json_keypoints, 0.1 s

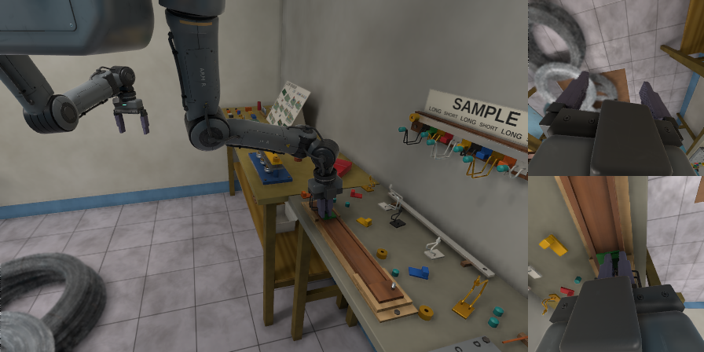R 276 -527 869, 5 -10 -99, -38 92 -11, 13. L 505 238 1031, 0 0 -100, 0 -100 0, 94. Base. Camera -493 -440 1387, 88 13 -46, 15 -99 0
{"right": {"points": [270.2, -515.6, 987.9, 281.8, -542.5, 870.4, 269.4, -512.3, 866.8]}, "left": {"points": [505.0, 238.5, 1151.0, 505.0, 181.5, 1031.0, 504.9, 295.5, 1031.0]}, "base": [0.0, 0.0, 0.000]}

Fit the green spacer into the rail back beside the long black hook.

{"right": {"points": [274.9, -525.9, 986.6, 281.1, -538.2, 867.0, 273.4, -519.3, 866.4]}, "left": {"points": [505.0, 238.4, 1151.0, 505.1, 181.4, 1031.0, 505.0, 295.4, 1031.0]}, "base": [0.0, 0.1, 0.000]}
